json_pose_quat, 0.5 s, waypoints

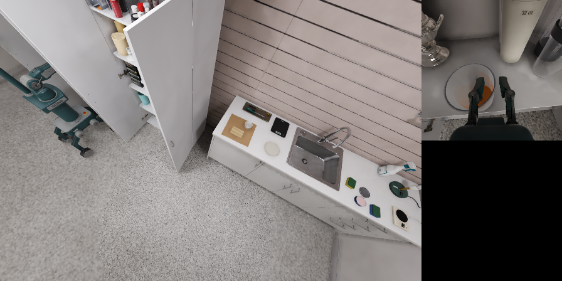R 628 -17 135, 89 -3 -45, -3 -100 0, 26. Base. Camera -127 -1922 1721, 43 14 -89, 51 -85 12
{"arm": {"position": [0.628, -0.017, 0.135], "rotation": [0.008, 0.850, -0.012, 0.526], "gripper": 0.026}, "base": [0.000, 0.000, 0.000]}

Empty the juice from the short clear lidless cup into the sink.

{"arm": {"position": [0.641, -0.020, 0.116], "gripper": 0.014}}
